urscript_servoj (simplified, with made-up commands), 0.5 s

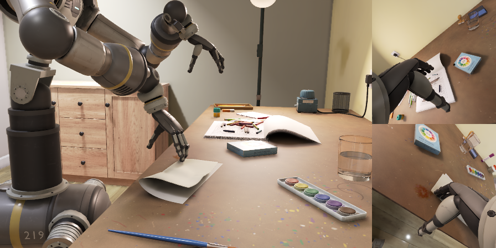R joints 57 62 -79 119 31 -70 85, 473 -238 774, -22 7 -97, 93 -30 -23, 81, tips 12 -11 103, 18 88 105, 4 90 106, -10 90 102, -23 87 86. L joints 68 11 -56 105 21 -105 59, 596 -37 985, 0 0 -100, -100 0 0, 81, tips 13 10 103, 18 -89 104, 3 -90 105, -11 -90 102, -24 -88 86. Torso joints 225. Camera 481 -1168 1031, 5 98 -19, 100 -5 1
right: servoj([0.9888, 1.0753, -1.3759, 2.0729, 0.5348, -1.2303, 1.4892])
right: rq_move(0)
right: set_thumb([0.012, -0.011, 0.103])
right: set_index([0.018, 0.088, 0.105])
right: set_middle([0.004, 0.090, 0.106])
right: set_ring([-0.010, 0.090, 0.102])
right: set_little([-0.023, 0.087, 0.086])
left: servoj([1.1899, 0.1847, -0.9687, 1.8330, 0.3635, -1.8363, 1.0375])
left: rq_move(0)
left: set_thumb([0.013, 0.010, 0.103])
left: set_index([0.018, -0.089, 0.104])
left: set_middle([0.003, -0.090, 0.105])
left: set_ring([-0.011, -0.090, 0.102])
left: set_little([-0.024, -0.088, 0.086])
set_torso([0.225])

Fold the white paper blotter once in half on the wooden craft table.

right: servoj([0.9820, 1.0495, -1.3626, 2.0561, 0.5395, -1.2743, 1.5499])
right: set_index([0.018, 0.090, 0.105])
right: set_middle([0.003, 0.094, 0.104])
right: set_ring([-0.010, 0.090, 0.103])
right: set_little([-0.024, 0.088, 0.085])
left: servoj([1.1914, 0.1842, -0.9683, 1.8316, 0.3637, -1.8363, 1.0369])
